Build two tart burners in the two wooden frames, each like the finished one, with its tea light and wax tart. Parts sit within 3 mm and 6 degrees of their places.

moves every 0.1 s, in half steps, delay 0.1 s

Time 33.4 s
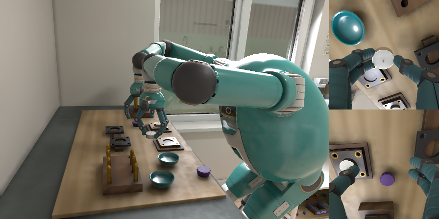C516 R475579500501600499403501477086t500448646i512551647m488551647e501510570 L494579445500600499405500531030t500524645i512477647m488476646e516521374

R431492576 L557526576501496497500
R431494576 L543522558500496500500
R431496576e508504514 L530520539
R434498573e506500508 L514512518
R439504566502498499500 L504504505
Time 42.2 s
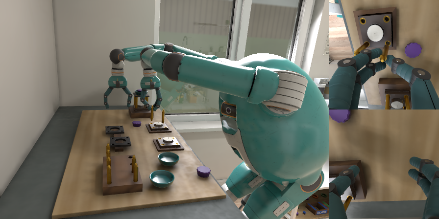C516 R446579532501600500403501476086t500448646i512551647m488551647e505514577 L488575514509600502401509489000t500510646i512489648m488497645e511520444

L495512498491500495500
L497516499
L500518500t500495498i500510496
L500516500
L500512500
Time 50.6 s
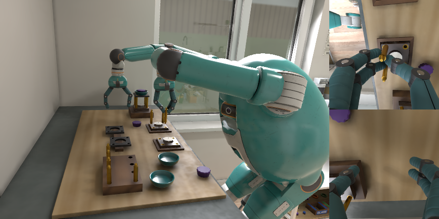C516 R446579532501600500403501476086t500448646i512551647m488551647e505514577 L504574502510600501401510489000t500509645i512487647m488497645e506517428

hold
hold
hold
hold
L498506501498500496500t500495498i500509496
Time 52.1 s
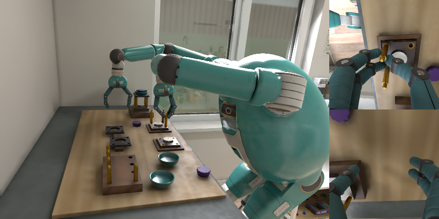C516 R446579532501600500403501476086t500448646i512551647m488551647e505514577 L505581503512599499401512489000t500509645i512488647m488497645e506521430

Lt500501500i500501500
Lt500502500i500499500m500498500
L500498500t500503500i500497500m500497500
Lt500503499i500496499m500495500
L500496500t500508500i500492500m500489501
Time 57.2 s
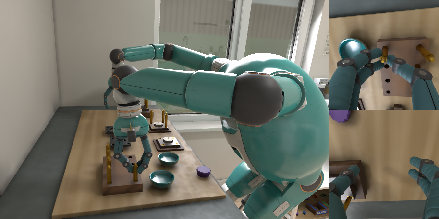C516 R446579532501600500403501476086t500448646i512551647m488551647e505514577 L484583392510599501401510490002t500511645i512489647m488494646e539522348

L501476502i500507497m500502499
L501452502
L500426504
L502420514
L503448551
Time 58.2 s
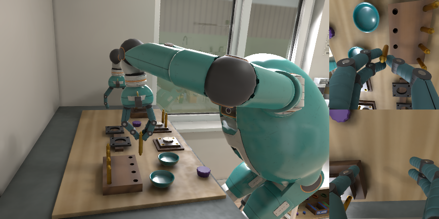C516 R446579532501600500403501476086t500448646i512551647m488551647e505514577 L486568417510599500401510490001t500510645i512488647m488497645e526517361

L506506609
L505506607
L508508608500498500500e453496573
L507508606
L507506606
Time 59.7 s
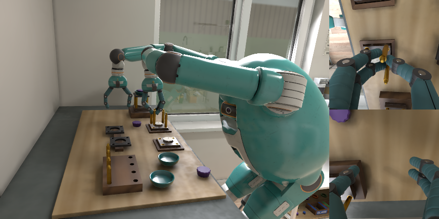C516 R446579532501600500403501476086t500448646i512551647m488551647e505514577 L492575497510599500401510489000t500510645i512488647m488497645e506519425

L501504506
hold
L499500498
hold
hold
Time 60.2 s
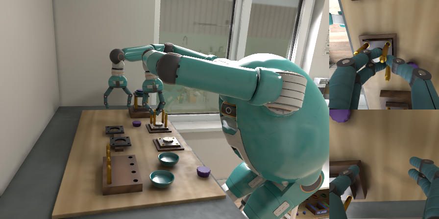C516 R446579532501600500403501476086t500448646i512551647m488551647e505514577 L492576500510600501401510489000t500510645i512488647m488497645e506520428

hold
hold
L499500498
Lt500495498i500508497
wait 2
L498502501499500498500
L496506500498500496500
L496512500
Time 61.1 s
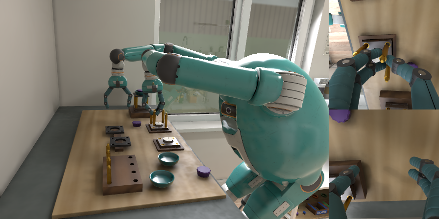C516 R446579532501600500403501476086t500448646i512551647m488551647e505514577 L491577500511599500401511489000t500510645i512489647m488497645e506520428

L498516501
L500516500
L502514499
hold
L500502500
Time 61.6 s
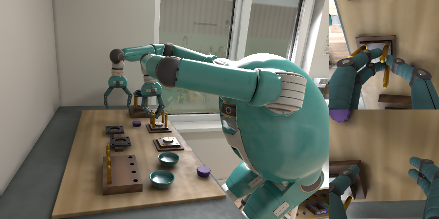C516 R446579532501600500403501476086t500448646i512551647m488551647e505514577 L491580500511599500401511489000t500510645i512489647m488497645e506522428

hold
hold
Lt500496499i500506498
Lt500499499i500502499
Lt500501500i500499500m500499500
Lt500502500i500498500m500497500
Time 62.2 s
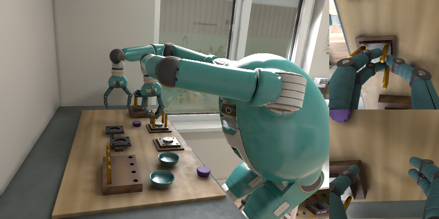C516 R446579532501600500403501476086t500448646i512551647m488551647e505514577 L491580500511599500401511489001t500510645i512488647m488497645e506522428

Lt500503500i500497500m500496500
L500496500t500504500i500496500m500495501
L498480496t500508500i500493500m500489502
L495458489t500506500i500495499m500489501
L491440475i500497499m500491501
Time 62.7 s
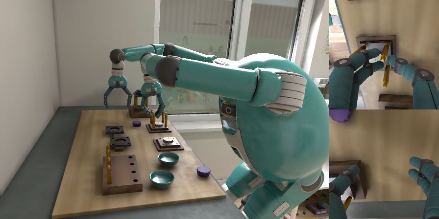C516 R446579532501600500403501476086t500448646i512551647m488551647e505514577 L491579500512599500401511489011t500516645i512483647m488491645e506521428

L484434459m500494501
L474458435t500501500
L465488415
L461506406
L460508404501500502500
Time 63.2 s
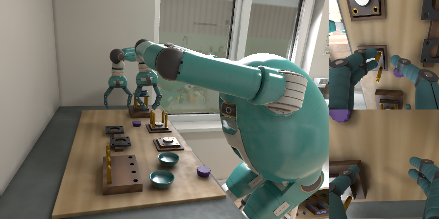C516 R446579532501600499403501476086t500448646i512551647m488551647e505514577 L485567486511599500401511489022t500520646i512481646m488481647e506515417

L460508404
L461506406
L462506408
L461506406500502500500
L461506406
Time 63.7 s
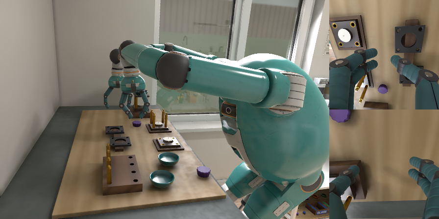C516 R446579532501600499403501476086t500448646i512551647m488551647e505514577 L474569458511599501401511489022t500520646i512481646m488481647e508518393

L461506406
L461506406
L462508408501500502500
L464510413
L467512420
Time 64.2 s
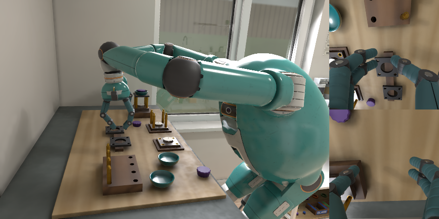C516 R446579532501600499403501476086t500448646i512551647m488551647e505514577 L464571435510599501401510490022t500520646i512481646m488481647e511520383

L476516441
L486518463
L492512482
hold
hold
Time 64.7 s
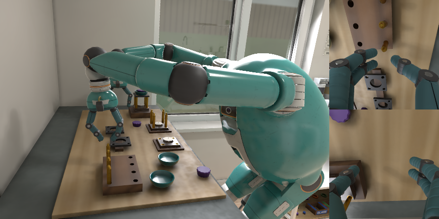C516 R446579532501600500403501476086t500448646i512551647m488551647e505514577 L458575421510600501401510490022t500520646i512481646m488481647e513522378

hold
hold
hold
L501500502
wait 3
L502510499498500501500
L503520497e504500494
L503532497
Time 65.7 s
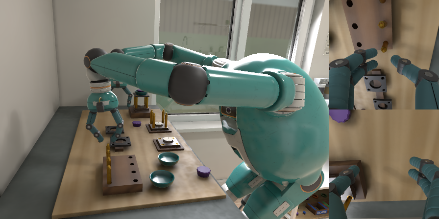C516 R446579532501600500403501476086t500448646i512551647m488551647e505514577 L458576421509600500401509490022t500520646i512481646m488481647e513522378

L502534499t500496500i500504500m500505500
L500530500t500495500
L500518500t500495500i500505500m500506500
L500508500t500495500i500505500m500506500
Lt500495500i500505500m500506500
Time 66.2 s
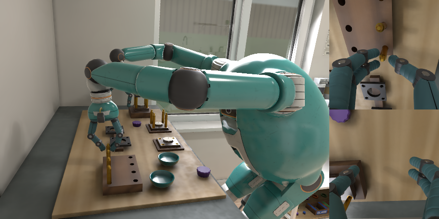C516 R446579532501600500403501476086t500448646i512551647m488551647e505514577 L459583421509600500401509490012t500515646i512485646m488487647e514525377

Lt500495500i500505500m500506500
Lt500495500i500505500m500506500
Lt500499500i500501500m500501500
Lt500497498i500503498m500502498
Lt500494496i500506497m500503497
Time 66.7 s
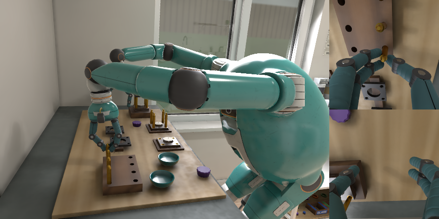C516 R446579532501600500403501476086t500448646i512551647m488551647e505514577 L459583421509600500401509490004t500511646i512488647m488493647e514525377

Lt500494497
R501498497 L500496500t500494498m500503499
R501492482 L500476500i500506498
R504484463 L501450502
R506486439 L504426505
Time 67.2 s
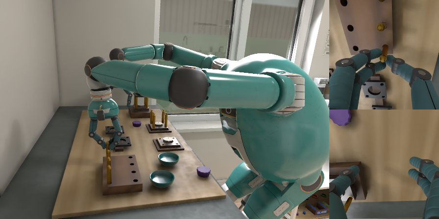C516 R446577528501600500403501476086t500448646i512551647m488551647e504514575 L459578421509600500401509490000t500510645i512488647m488497644e514522377

R508492418499502503500 L514418511
R507500407e471494449 L538446536
R509506405e471496443 L565484563
R509512405e471500438 L577504576
R509516406 L579508577
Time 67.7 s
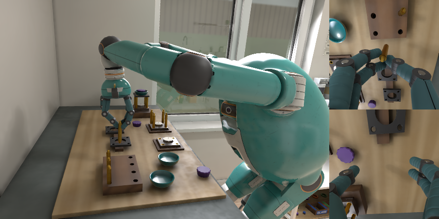C516 R448577507500600499403500477086t500448646i512551647m488551647e498513565 L469567431509600500401509490000t500509645i512488647m488497644e515516377

R509518411498500501500 L577504577
R508524422 L578506579
R505524446 L578506579500498500500
R503522466 L579506577
R502514484 L580504578t500496498i500508497
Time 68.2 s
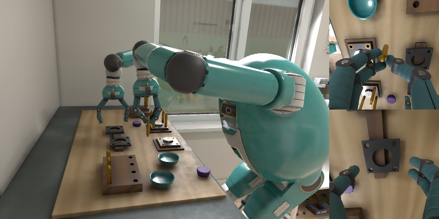C516 R450583487500600499403500477086t500448646i512551647m488551647e492516550 L491569451509600500401509489000t500509645i512488647m488497644e513516381

L577506576e483492547
L573516573e483496551
L566526565e483502551
L547530547
L528528529
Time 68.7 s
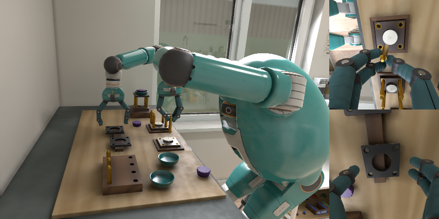C516 R450584486500600499403500477086t500448646i512551647m488551647e491517548 L510573470509600500401509489000t500510645i512488647m488497644e508515394

L514518511502500499500
L504506505
hold
hold
R503510501 L498504501497500499500
R506518504500498500500 L498508501497500497500
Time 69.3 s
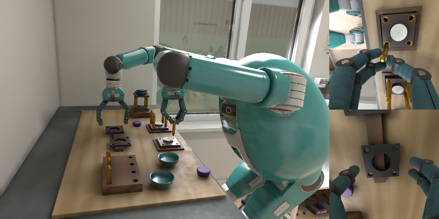C516 R450584486500600499403500477086t500448646i512551647m488551647e491517549 L513576473509600501401509489000t500510645i512488647m488497644e507517398

R506520504 L498514501
R503518503 L500516500
R503524501 L500516500
R500528500t500505500i500497500m500496500 L500512500
R500524500t500512500i500489500m500489500 L500508500
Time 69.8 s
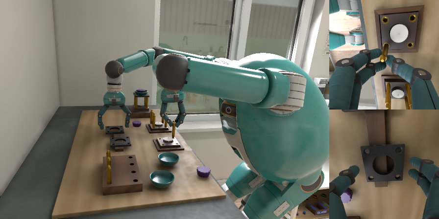C516 R451589486500600499403500476086t500448646i512551647m488551647e491519550 L513579473510599500401510489000t500510645i512488647m488497644e507519399

R500514500i500489500m500488500
Rt500508500i500489500m500489500
Rt500497500i500501500m500500499
R500502500t500501500i500499500m500498500
Rt500504500
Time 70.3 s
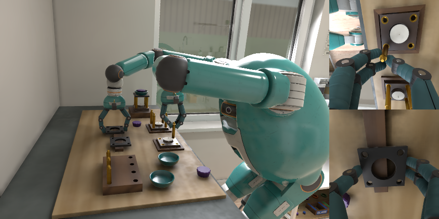C516 R451593486500600499403500476073t500454646i512544647m488544647e491521549 L513581473510599500401510489000t500510645i512488647m488497644e507520399

Rt500508499i500494499m500495500
hold
Rm500494500 Lt500497499i500506498
Ri500494500 Lt500499500i500502499
Lt500501500i500499500m500499500
Lt500502500i500498500m500497500
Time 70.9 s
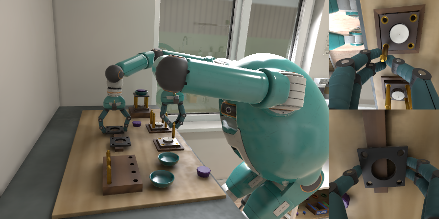C516 R451593486500600499403500476072t500454645i512544646m488544647e491521549 L513580473510599500401510489001t500510645i512488647m488497644e507520399

R500496500 Lt500503500i500497500m500496500
R511482504 Lt500504500i500496500m500495501
R522466510e509472520 L500496500t500507500i500493500m500489502
R541450519 L498476496t500507500i500496500m500489502
R559442525 L494454492t500505500m500490501
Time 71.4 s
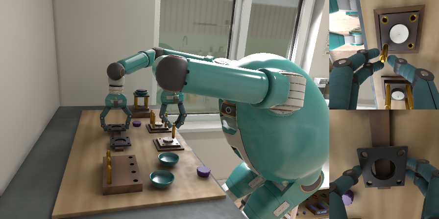C516 R454589487500600499403500476072t500454645i512543647m488543647e492518552 L513580473510599500401510489011t500515645i512483647m488491645e507519399

R567436529 L481440478
R570434531 L467438460m500497500
R570434531 L450462437
R570440531e535462546 L437492421
R575462533 L430508415
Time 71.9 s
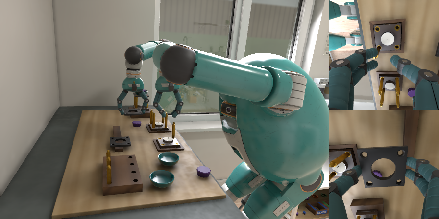C516 R473571496499600499403499476072t500454645i512543647m488543647e501506568 L504567462510599500401510489021t500520645i512481647m488482646e511514387

R583486536 L432508414500502500500
R582504534 L433506416
R575514533 L432508414
R556516524 L432508414
R538514516 L432508414501500502500
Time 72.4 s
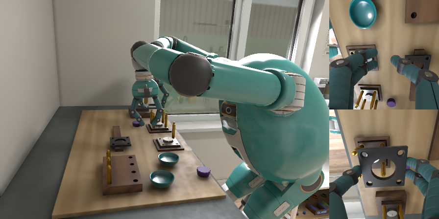C516 R492569504499600499403499476072t500454645i512543647m488543647e508505578 L487569442510599500401510490022t500520645i512481647m488481646e515517376

R518508507 L430508415e514500477
L433508416
L434508418
R500500500499500498500 L441512425500500500500
L454516446
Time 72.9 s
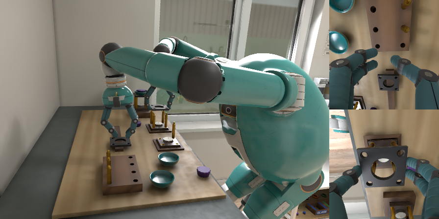C516 R497571506500600499403499476072t500454645i512543647m488543647e510506580 L468571419510599500401510490022t500520645i512481647m488481646e519519370

L472520466
L486514484
L496504495501500502500
hold
hold
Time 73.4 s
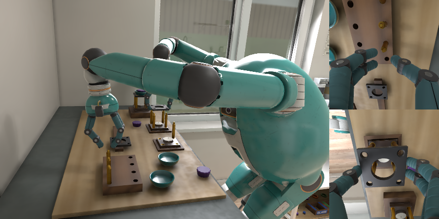C516 R497571506500600499403500476072t500454645i512543647m488543647e510506580 L461575410510599501401510490022t500520645i512481647m488481646e518521370

R498508501502500499500 L502508499
R499514503 L505518498499498503500
R499518503 L504532498
R500516500 L502536499t500496500i500505500m500503500
R500516500 L500530500t500495500i500506500m500504500
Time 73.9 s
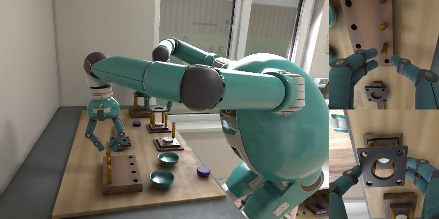C516 R497574507501600499403501476072t500454645i512543647m488543647e510507580 L462579410509600501401509489021t500520645i512481647m488482646e519524368

R500512500e498500496 L500518500t500495500
R502506499e500498500 Lt500495500i500506500m500504500
Re501494497 L500502500t500495500i500506500m500504500
R500500500 Lt500495500i500506499m500504500
Lt500497500i500501499m500504500
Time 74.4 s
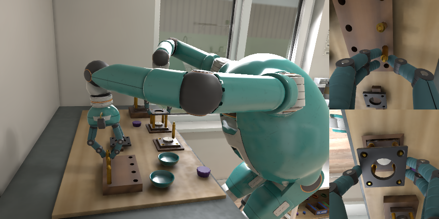C516 R497576506501600499403501476072t500454645i512543647m488543647e510507580 L462583410509600501401509489009t500513646i512488647m488486646e519525368

Lt500501499m500504500
Lt500501499m500504500
Lm500504501
Lm500504500
Lt500499500m500500499
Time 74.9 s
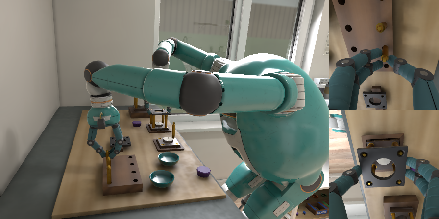C516 R497576506501600499403501476072t500454645i512543647m488543647e510507580 L462583410509600501401509489006t500513645i512488647m488492647e519525368

Lt500496499i500503499m500502499
Lm500500499
Lt500497499
Li500504499
R500500500t500506500i500496500m500496500
